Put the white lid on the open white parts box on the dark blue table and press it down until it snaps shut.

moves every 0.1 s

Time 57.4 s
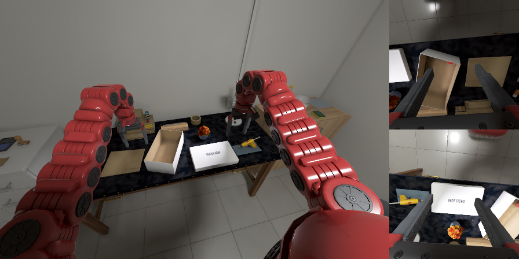C541 R553623379500600500403500477080e565561332 L430631369500600500403500477080e430568319

R500499498 L500499498500500500460
R503497500501501500500 L506499501501498498460e501495501
R508495503502502499500 L516500506503496496460e503496501
R517491508505503499500 L531500513507492493460e506502501
R525488511507504498500 L546500520510488491460e511508500
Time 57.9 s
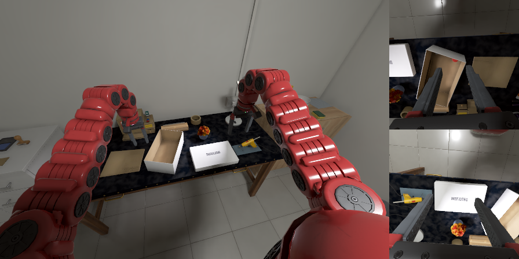C541 R557621381501600503402501479080e567560332 L437632372505600505404506471038e431567319

R531485513508505498500e514499499 L556500524512485488470e513514499
R534484514509506498500e514501499 L560499525513484487500e514520499
R535484515509506498500e515500498 L561498526514484486500e516524498
R535483515509506497500e514496497 L560496526514484486500
R535482513509506497500e514496497 L558495525514484485500
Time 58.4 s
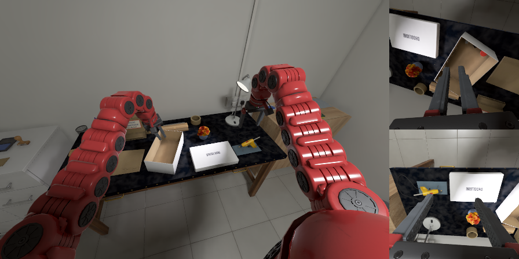C541 R571616388504599515401506488080e573560330 L462632383519595525416528453015e437575318

R535482512509506497500e513502499 L557493525514483485500
R535481511509506497500e513505500 L554491524514483485500e525527492
R535482511509506497500e513502499 L554490523514484486500e531530492
R535482510509506497500 L552490521514484486500e538536492
R536482509509506497500 L550486520515484485500e545541491
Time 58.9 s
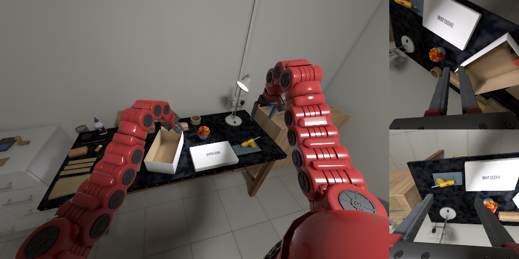C541 R586608393510596527401511497080e579560329 L484629394528584547437553444015e449585316

R536481508509506498500 L548486518515483485500e553542489
R536480507509505498500 L545485516514483485500e558541487
R535480507509505497500 L542486515514482486500e562538488
R535480506509505497500 L540487512513482487500e562535486
R535480505509506497500 L538487510514483487500
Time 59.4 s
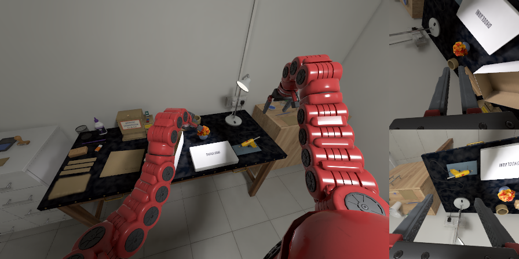C541 R601601397516591537401514507080e585558326 L503623401530566569464574444015e472601311

R536479505509506498500e513500500 L536486508514483487500
R532481504508505498500e511504500 L531485506513484488500
R525484503507504498500e508504501 L525487504511487490500
R517489501 L516491503508491494500
L508494501505495497500
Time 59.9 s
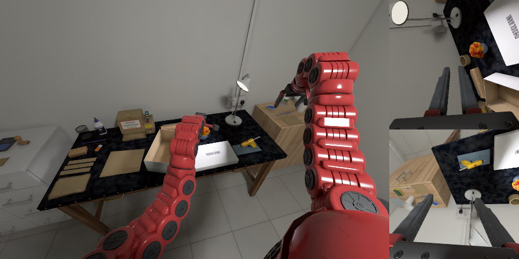C541 R613595399520587545402515514080e590558326 L515618404524551583485586451015e489608305

R502495499501501499500
R499497499
L500499498
hold
hold
